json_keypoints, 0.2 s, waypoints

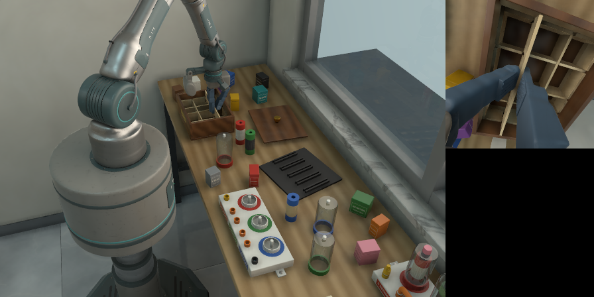R 329 419 65, -2 -2 -100, -98 -21 2, 3. Base. Camera 249 -1014 1000, 6 78 -62, 100 -9 -1
{"arm": {"points": [331.3, 421.3, 185.3, 339.9, 421.8, 65.0, 317.8, 417.1, 65.6]}, "base": [0.0, 0.0, 0.000]}

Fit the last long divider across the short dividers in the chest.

{"arm": {"points": [331.0, 422.3, 181.2, 338.6, 421.8, 61.0, 319.1, 417.6, 61.4]}, "base": [0.2, -0.2, 0.000]}
